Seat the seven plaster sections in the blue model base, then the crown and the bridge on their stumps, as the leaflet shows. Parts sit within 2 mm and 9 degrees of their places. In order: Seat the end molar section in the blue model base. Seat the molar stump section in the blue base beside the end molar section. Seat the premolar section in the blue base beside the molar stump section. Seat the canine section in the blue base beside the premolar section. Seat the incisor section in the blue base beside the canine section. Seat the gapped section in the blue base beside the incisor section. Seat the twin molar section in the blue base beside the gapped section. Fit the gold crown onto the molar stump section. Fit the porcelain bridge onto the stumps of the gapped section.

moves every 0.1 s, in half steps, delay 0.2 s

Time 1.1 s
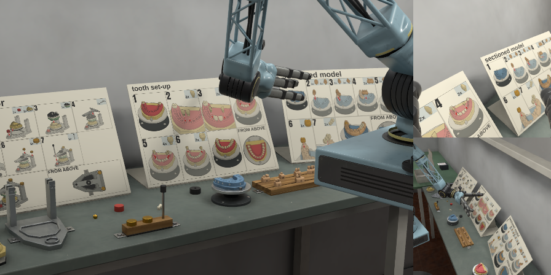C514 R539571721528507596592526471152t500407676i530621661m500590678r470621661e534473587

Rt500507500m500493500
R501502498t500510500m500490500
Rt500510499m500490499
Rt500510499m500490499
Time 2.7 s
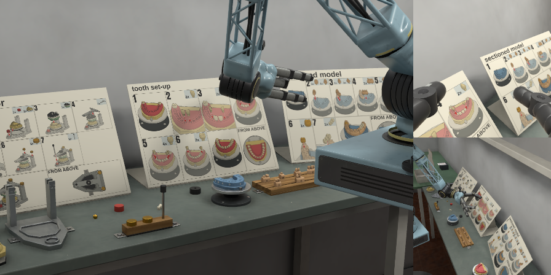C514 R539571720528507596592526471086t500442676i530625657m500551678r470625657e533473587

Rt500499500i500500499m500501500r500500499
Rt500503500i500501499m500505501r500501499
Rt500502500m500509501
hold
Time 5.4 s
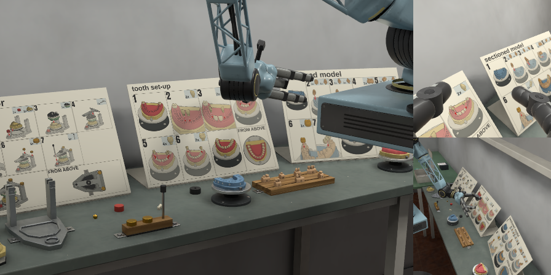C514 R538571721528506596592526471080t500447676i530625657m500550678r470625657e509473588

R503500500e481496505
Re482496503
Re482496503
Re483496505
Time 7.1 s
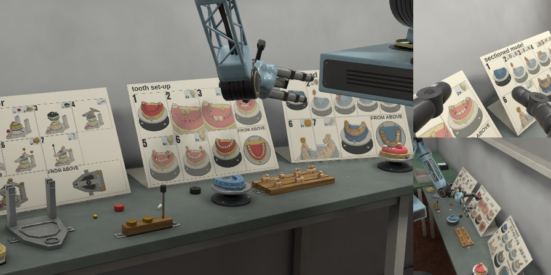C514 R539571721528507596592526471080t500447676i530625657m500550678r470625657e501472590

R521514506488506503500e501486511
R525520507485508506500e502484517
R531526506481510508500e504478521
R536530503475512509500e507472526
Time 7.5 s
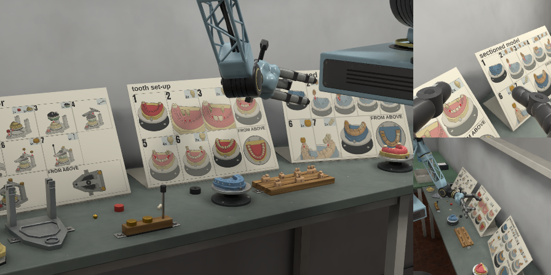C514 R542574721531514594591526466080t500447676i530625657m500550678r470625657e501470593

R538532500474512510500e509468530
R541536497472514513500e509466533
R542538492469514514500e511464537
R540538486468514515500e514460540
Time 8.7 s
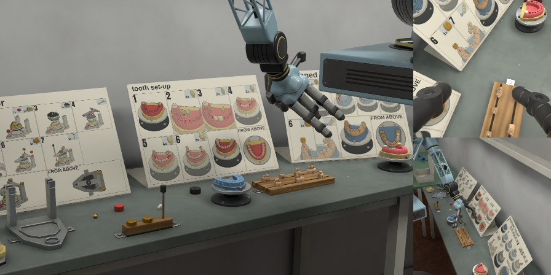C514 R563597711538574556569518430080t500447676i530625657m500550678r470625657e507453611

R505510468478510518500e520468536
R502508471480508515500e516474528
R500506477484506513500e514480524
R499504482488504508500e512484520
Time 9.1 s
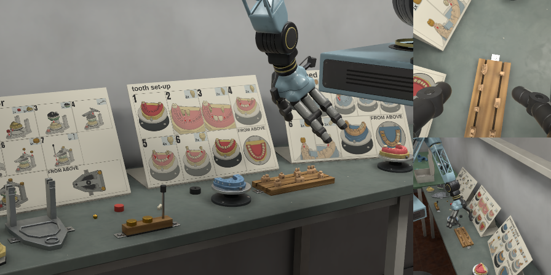C514 R564601703530587539561514422080t500447676i530625657m500550678r470625657e511446617

R500502487492502507500e507490513
R501500493495502503500e504494508
R500500497
hold
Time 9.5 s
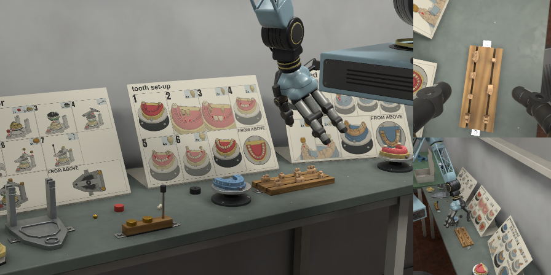C514 R564602699524592530557511419080t500447676i530625657m500550678r470625657e513443621

hold
R502500501499498502500
R506506502493486499500t500503500m500496500
R511514506488474496500t500507495m500493494
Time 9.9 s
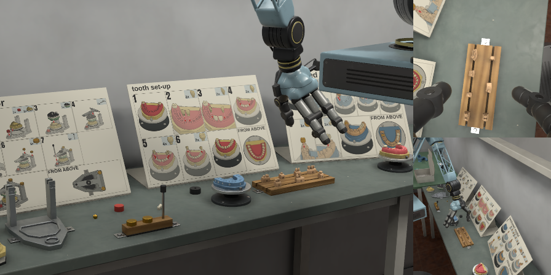C514 R564602699524593529557511418080t500447676i530625657m500550678r470625657e513443621

R514518508487468497500t500510490m500490489
R514518508486468499500t500511486m500490486
R514518508487468497500t500511486m500490488
R514518508487466497500t500510490m500490492
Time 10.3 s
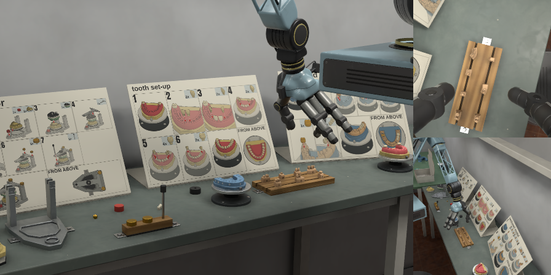C514 R565604700521594526569504428065t500454672i530625657m500542673r470625657e510448623

R512520507486466499500m500490496
R513520506486468499500t500504498m500491499
R514518508487468500500t500503500m500495500
R514518508487466500500t500503501m500495500
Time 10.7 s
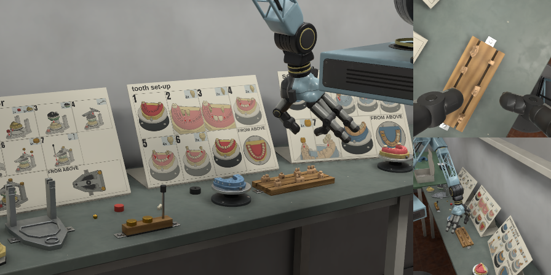C514 R568609701517596520587495450038t500467657i530625657m500528660r470625657e505458629

R514518508489466501500t500505502m500495500
R515518507489466501500t500506501
R515518507489466501500
R514518508489466501500t500504500
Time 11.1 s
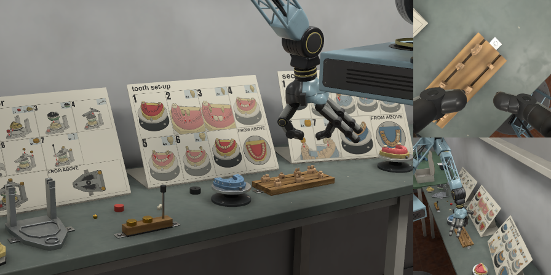C514 R571613703513598516596492472029t500470658i530625657m500523660r470625657e503464633

R514518508490468503500t500503500e492538529
R512518507490466503500t500499499m500498499
R513518506490466503500t500501498i500497503m500495498r500497503
R514518508490466503500t500502500i500500499m500501500r500500499
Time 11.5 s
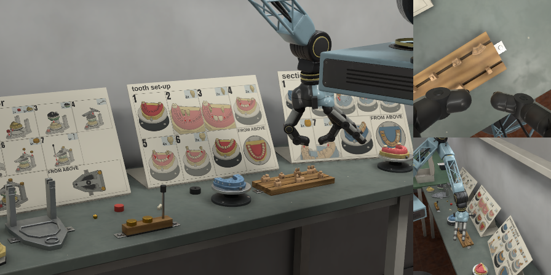C514 R574617704509599511600491498022t500475658i530625657m500520660r470625657e502472640

R514520508491466505500t500502499i500499501m500498499r500499501
R513518506491468505500t500502501i500501499m500502501r500501499e500536536
R510512503495476503500i500504496r500504496e491546511
R506508502498486503500i500503497m500502501r500503497e482558488
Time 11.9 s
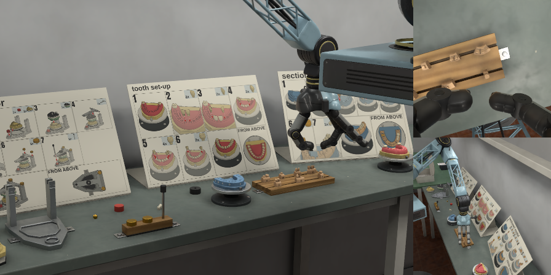C514 R576621706505600505597494524019t500477657i530622659m500519659r470622659e501479648

R503506502499490502500i500503497r500503497e479566475
R504506501497492500500e476584466
R506506502497492500500e475604457
R506506502498490503500e478624454
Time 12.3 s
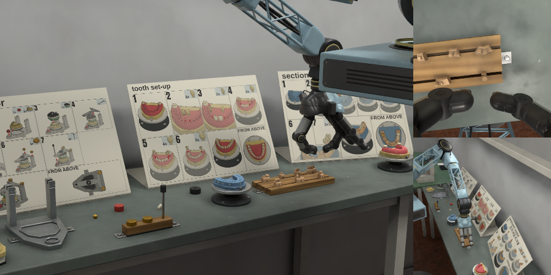C514 R578623706502600503593497538019t500478658i530622659m500520660r470622659e498491647

R503506502498490503500e486630453
R505510504499490502500e496630456
R506514505500492503500e504628463
R508514503499492504500e512626469
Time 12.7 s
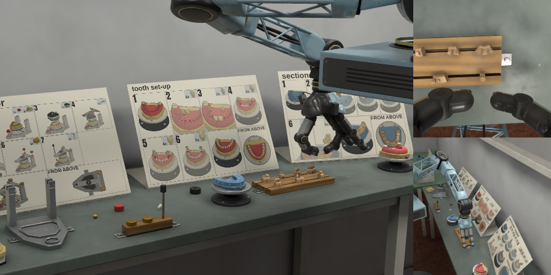C514 R578624706502600501590498545019t500478658i530622659m500520660r470622659e494516637

R506522502498494503500e517614472
R503532502e514578483
R502526501
R502510501502500501500
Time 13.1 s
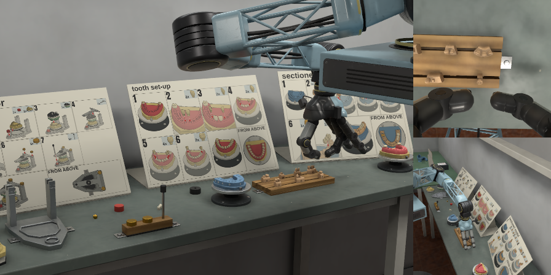C514 R579628707501600499586500550019t500478658i530622659m500520660r470622659e497546628

hold
hold
R497512498500498500500
R494526498500496500500
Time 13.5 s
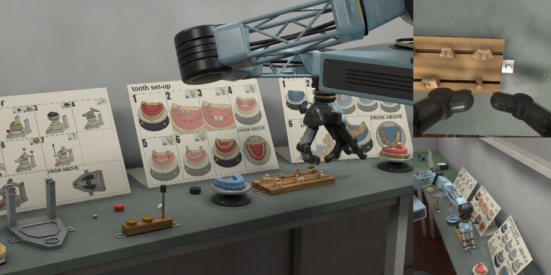C514 R579630707500600500586500550019t500478658i530622659m500520660r470622659e497547628

R496532499
R497532500
R500526500e502504504
R500520500e498490509
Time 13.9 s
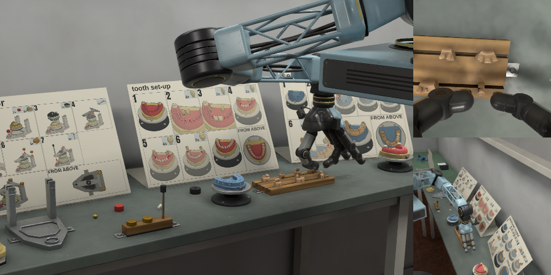C514 R579635707500600500586500552019t500478658i530622659m500520660r470622659e497549627

R500516500e499492507
R500514500
hold
R500502500
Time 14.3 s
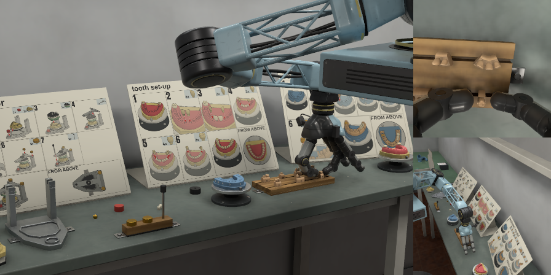C514 R579640707500600500586500552019t500478658i530622659m500520660r470622659e497549628

hold
hold
R500504500
R500506500
hold
Rt500499500
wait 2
R501500498
R501494498t500500501
Rm500500501
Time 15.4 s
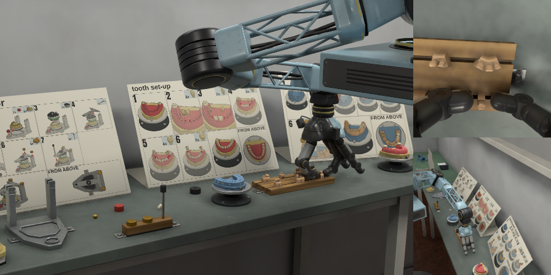C514 R579641707500600500586500552019t500478657i530622659m500520659r470622659e498549628

R501498498
Rt500502500i500503498m500498500r500503498
Rt500505500m500495500
Rm500495500
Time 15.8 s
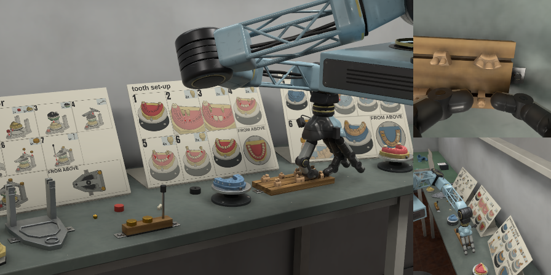C514 R579640707500600500586500552019t500477658i530622659m500520660r470622659e497549628

Rt500504500m500495500
Rt500504500m500495500
Rm500495500
Rt500501500m500498500
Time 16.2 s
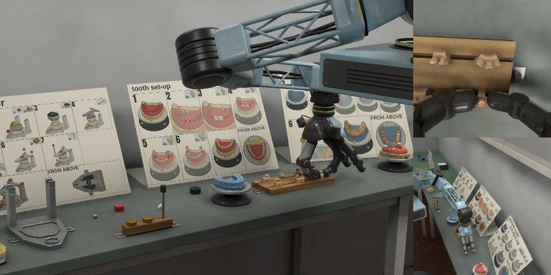C514 R579640707500600500586500552009t500482658i530624657m500515660r470624657e497549628

Rt500500499i500499501m500497498r500499501
Rt500502497i500494505m500495496r500494505
Rt500504497i500493506m500493495r500493506
Ri500492506r500492506
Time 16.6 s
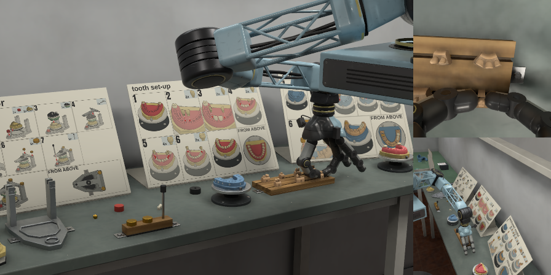C514 R579640707500600500586500552006t500483658i530624657m500512660r470624657e497549628

Ri500492506m500493497r500492506
Ri500492506r500492506
Ri500492505r500492505
Rt500504498i500492505r500492505
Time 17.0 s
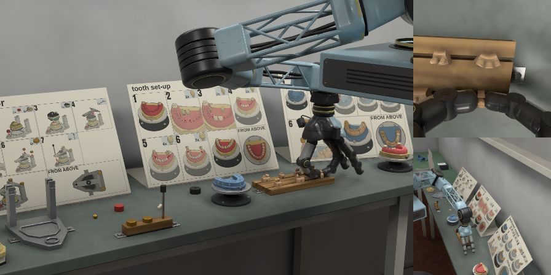C514 R579640707500600500586500552005t500483657i530616664m500512659r470616664e497549628

Ri500492505r500492505
R500492500i500492505r500492505
R500480500i500492505r500492505
R500466500500510500500i500492504r500492504
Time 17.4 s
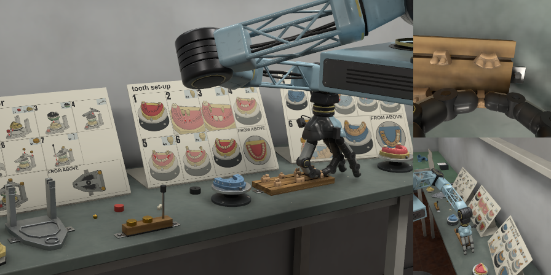C514 R579640707500600500586500552005t500483657i530605671m500511660r470605671e497548628

R498454499500520500500
R489448494500528500500
R476448489498534499500e487442484
R458462479498536499500e485446458
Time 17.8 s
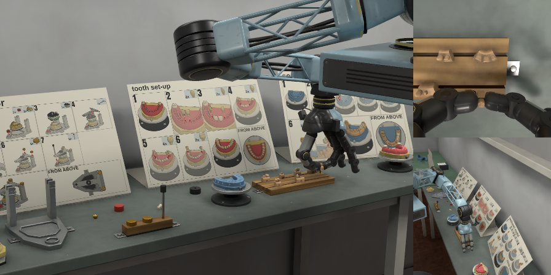C514 R579634706500600500589500545005t500484657i530597676m500511660r470597676e496543629

R442476470498536499500
R432486464498536499500
R430488462498536499500
R429488464498536499500e496448425
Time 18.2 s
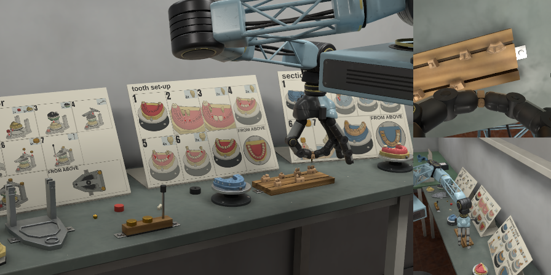C514 R570625702500600500598500520005t500484657i530596676m500511660r470596676e493530621

R430488462498536499500e498450422
R430488462500536500500
R430488462500536500500
R429488464500536497500e511458432
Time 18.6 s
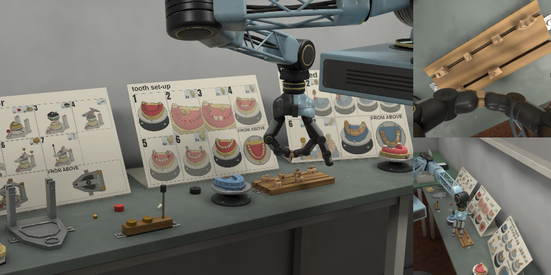C514 R555622694501600499600499492005t500484657i530596676m500511660r470596676e492518605

R429488464500536497500
R430488462500536500500
R430488462500536500500e515458443
R433490465500536500500e515468446
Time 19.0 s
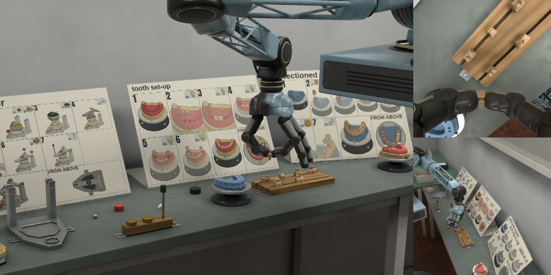C514 R540620686502600498594498465005t500484657i530596676m500511660r470596676e494508590

R432490464500536500500e516466451
R430494462498536499500e516470454
R429496464498536499500e516476454
R432500464501536498500e517482460
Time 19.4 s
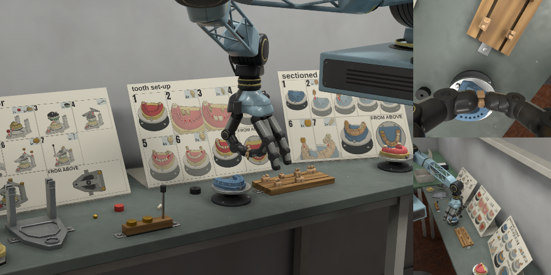C514 R523617677501600498579498438005t500484657i530596676m500511660r470596676e498498576

R438504469501536498500e513488467
R459516478500530500500e507502482
R479530488499522502500
R492532497499512502500
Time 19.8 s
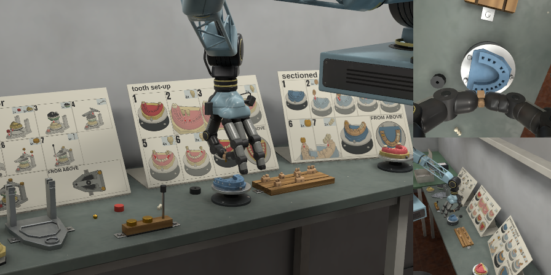C514 R510617670502600498562497421005t500484657i530596676m500511660r470596676e500496569

R497524500
R502514501
hold
hold
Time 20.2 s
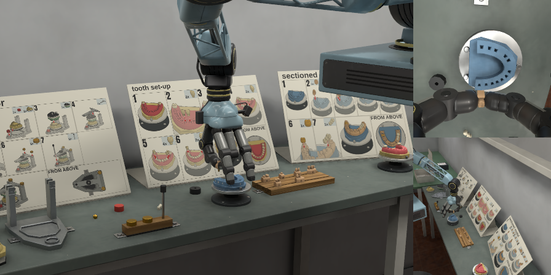C514 R507624669502600497553496415005t500484657i530596676m500511660r470596676e500499570

hold
R499508502498498496500
R499514502497496495500
R499514502
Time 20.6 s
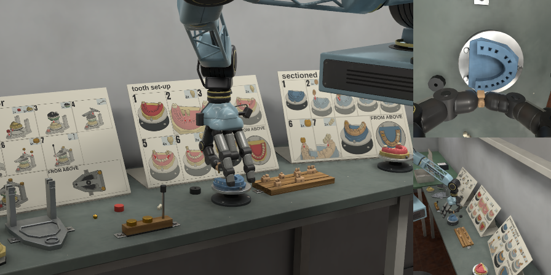C514 R507624669501600497553497415005t500484657i530596676m500511660r470596676e500499570

R502510501
R502510501
R500512500
R500508500
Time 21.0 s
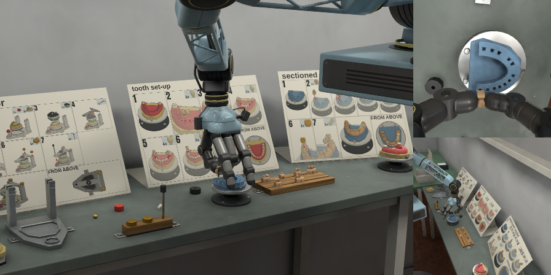C514 R507627669504600495554494416005t500484657i530596676m500511660r470596676e499501572

hold
hold
R500504500
R500506500
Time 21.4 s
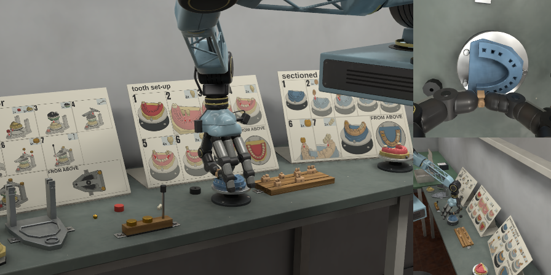C514 R507629669504600495554494416005t500484657i530596676m500511660r470596676e499502572

R502508501e499512502
R502508501e500514497
Re500508500
R500502500
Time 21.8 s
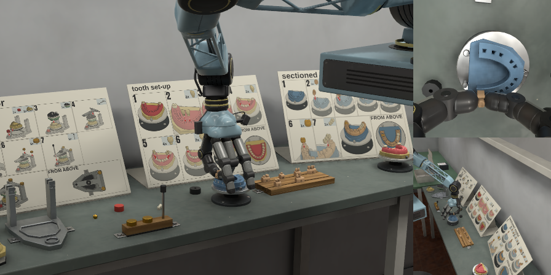C514 R507630669504600495554494416004t500484657i530596676m500511659r470596676e498504572

hold
hold
R500500500
Rt500503500i500499500m500495498r500499500
R500498500t500501500m500498499
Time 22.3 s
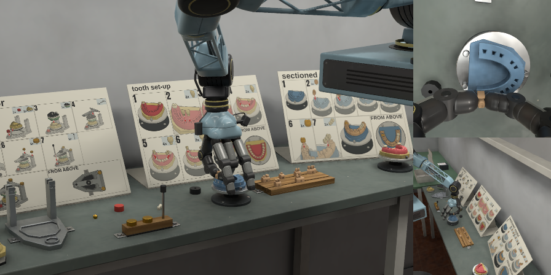C514 R507630669504600495554494416004t500484657i530596676m500511659r470596676e498504572

Rt500499500i500501500m500500499r500501500
Ri500501500m500501500r500501500
Rt500499499
Rt500499500m500501500
Rt500497500m500503500
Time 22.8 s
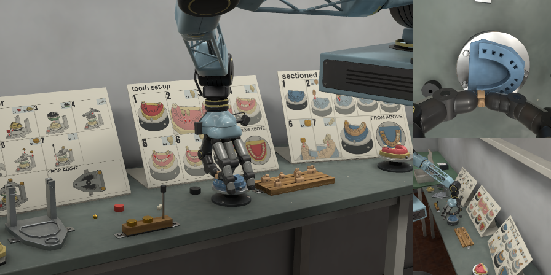C514 R507630669504600495554494416007t500483657i530596676m500513660r470596676e499504572

Rt500496500m500504500
Ri500502499r500502499
Rt500499500i500515492m500503500r500515492
Rt500500501i500518489r500518489
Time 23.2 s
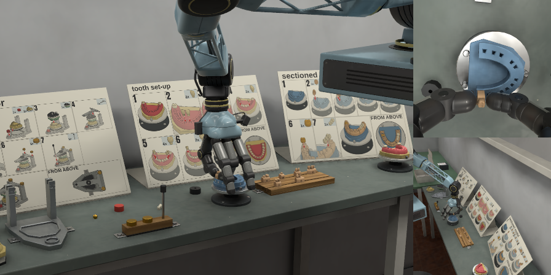C514 R507630669504600495554494416013t500480657i530596676m500516660r470596676e499504572

Ri500516490r500516490
Ri500514489r500514489
Ri500511491r500511491
Ri500508493r500508493
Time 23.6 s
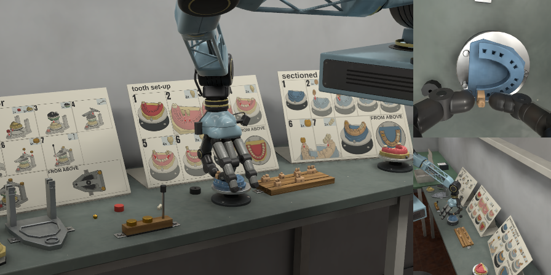C514 R507630669504600495554494416016t500479657i530612667m500518660r470612667e499504572

R500498500i500505496r500505496
R500484500
R503466502
R513448510
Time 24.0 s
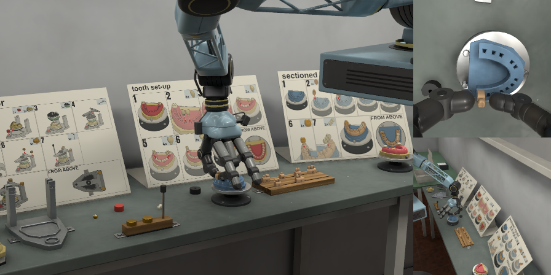C514 R507629669504600495554494416016t500479658i530624657m500518660r470624657e499503572

R528444520t500498500m500502500e501468508
R549462539500502500500m500503500e492486527
R570490553e481508559
R580510563500502500500e476520575
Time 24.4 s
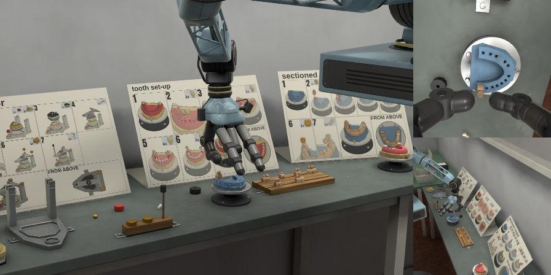C514 R509620671503600496554495416016t500479658i530625657m500519660r470625657e499497572

R581518565e476530578
R580520561502502501500e479532581
R580520561e483536586
R580522561e486538588
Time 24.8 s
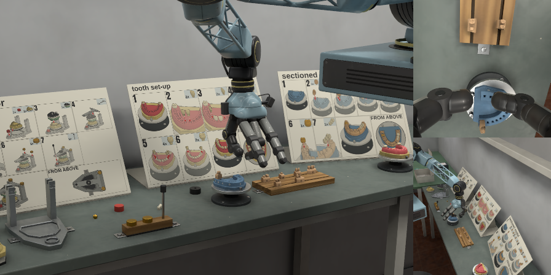C514 R528621685503600496553495416021t500477658i530625657m500521660r470625657e494502591

R577522561e491540592
R572526554502502501500e494542587
R562530547e496542576
R537534527
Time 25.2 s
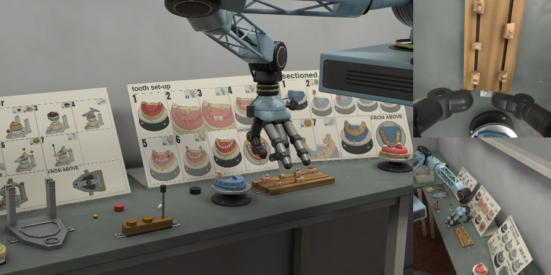C514 R543625697503600496553495415021t500477658i530625657m500521660r470625657e492508607

R513534510
R500520500
hold
hold
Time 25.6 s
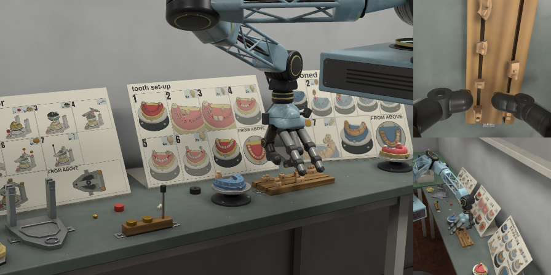C514 R551632703502600496552496415021t500477658i530625657m500521660r470625657e492516618

R502510501500502500500
R503522502500504500500
R503526502500504500500
R500524503
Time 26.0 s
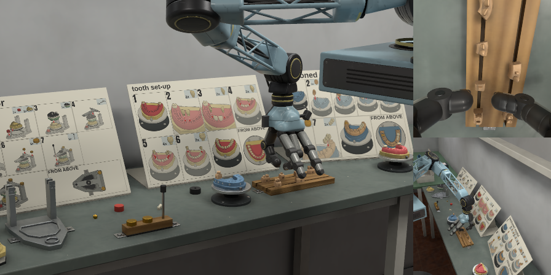C514 R551634703502600497551496414021t500477658i530625657m500521660r470625657e492517619

R499518502
R500514500e499516494
R501514498
R501512498
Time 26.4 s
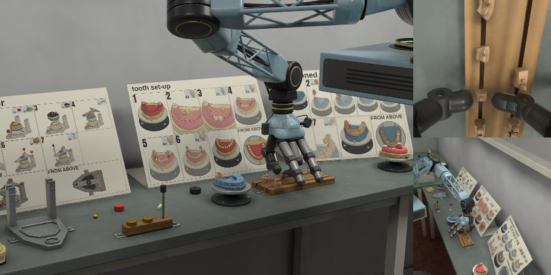C514 R551639704502600497550496414021t500477658i530625657m500521660r470625657e492520620

R502508501
hold
Rt500499501
hold
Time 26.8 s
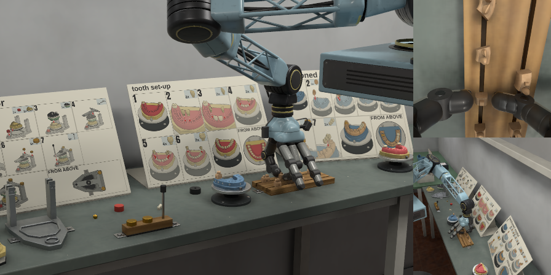C514 R551641704502600497550497414020t500478657i530625657m500521660r470625657e492522620

R501502498t500498502
R501496498
R501492498
R502494501
hold
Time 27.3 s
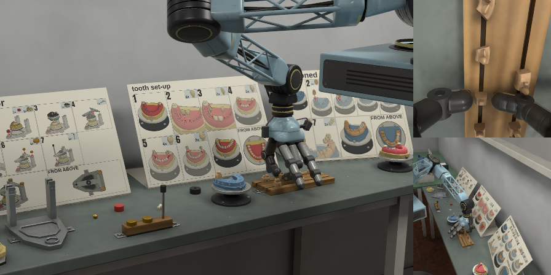C514 R551640704502600497550496414021t500477658i530625657m500521660r470625657e492522620

Rt500500499
Rt500502499m500499500
Rt500506499m500495500
Rt500505500
Rm500495500
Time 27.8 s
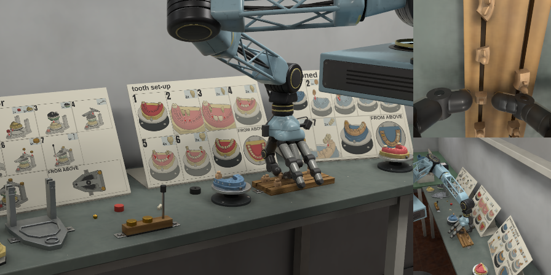C514 R551640704502600497550496414021t500477658i530625657m500521660r470625657e492521620

Rt500503500m500495500
Rt500503500m500495500
Rt500503500m500495500
Rt500500499i500499501m500498499r500499501
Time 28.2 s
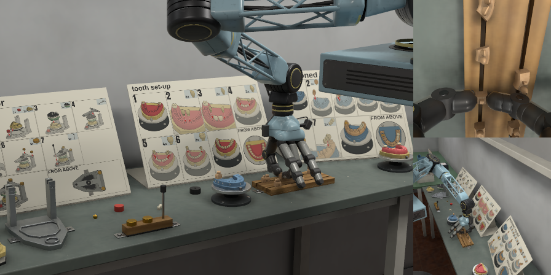C514 R551640704502600497550496414011t500481658i530625657m500515660r470625657e492521620

Rt500501498i500495504m500496497r500495504
Rt500503497i500493506m500493495r500493506
Ri500492506m500494496r500492506
Rt500505498i500492506m500493497r500492506
